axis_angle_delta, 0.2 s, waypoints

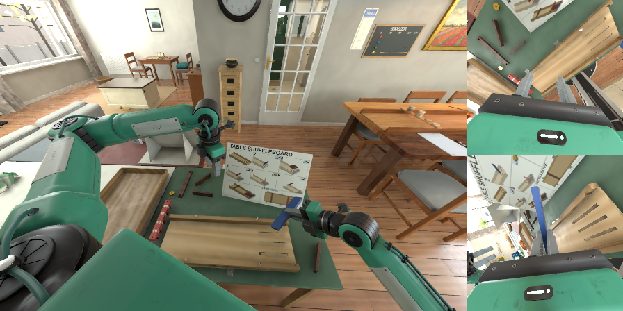R 490 -17 209, 28 74 -61, -18 -58 -79, 9. L 463 281 338, -1 0 -100, -50 -87 0, 52. Base. Head 26 40. Camera 131 38 740, 69 33 -65, 43 -90 0

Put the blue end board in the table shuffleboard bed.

right position: -0.8 -1.0 -2.5; rotation: -0.78 0.23 0.59 15.9; gripper: 0.0
left position: 0.0 0.0 0.0
base: 0.0 0.0 0.0
head: -0.1 0.0
